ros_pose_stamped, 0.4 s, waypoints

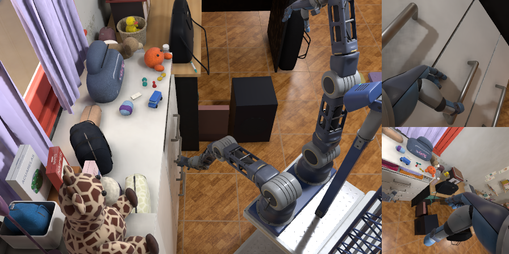R 485 -204 1135, 0 0 -100, 100 0 0, 81, tips 13 -10 103, 18 89 104, 3 90 105, -11 90 102. L 841 109 136, 25 9 -96, -91 -32 -26, 45, tips 13 2 103, 14 -75 105, 5 -36 62, -8 -34 55. Camera -61 813 1885, 48 -42 -77, -69 -72 -3
right_pose: {position: {x: 0.4849, y: -0.2041, z: 1.1351}, orientation: {x: -0.707, y: -0.707, z: 0.001, w: 0.001}}
right_gripper: {position: 0.0806}
right_thumb: {thumb_x: 0.0125, thumb_y: -0.0103, thumb_z: 0.1033}
right_index: {index_x: 0.0178, index_y: 0.0890, index_z: 0.1043}
right_middle: {middle_x: 0.0033, middle_y: 0.0896, middle_z: 0.1053}
right_ring: {ring_x: -0.0106, ring_y: 0.0899, ring_z: 0.1022}
left_pose: {position: {x: 0.8414, y: 0.1092, z: 0.1360}, orientation: {x: -0.809, y: 0.572, z: -0.076, w: 0.110}}
left_gripper: {position: 0.0448}
left_thumb: {thumb_x: 0.0128, thumb_y: 0.0018, thumb_z: 0.1034}
left_index: {index_x: 0.0137, index_y: -0.0747, index_z: 0.1051}
left_middle: {middle_x: 0.0053, middle_y: -0.0364, middle_z: 0.0622}
left_ring: {ring_x: -0.0083, ring_y: -0.0341, ring_z: 0.0551}

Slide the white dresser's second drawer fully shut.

right_pose: {position: {x: 0.4848, y: -0.2038, z: 1.1352}, orientation: {x: -0.707, y: -0.707, z: 0.001, w: 0.000}}
left_pose: {position: {x: 0.8262, y: 0.0972, z: 0.1445}, orientation: {x: -0.810, y: 0.572, z: -0.076, w: 0.105}}
left_gripper: {position: 0.0563}
left_thumb: {thumb_x: 0.0127, thumb_y: 0.0051, thumb_z: 0.1046}
left_index: {index_x: 0.0115, index_y: -0.0953, index_z: 0.1005}
left_middle: {middle_x: 0.0053, middle_y: -0.0364, middle_z: 0.0623}
left_ring: {ring_x: -0.0084, ring_y: -0.0345, ring_z: 0.0549}
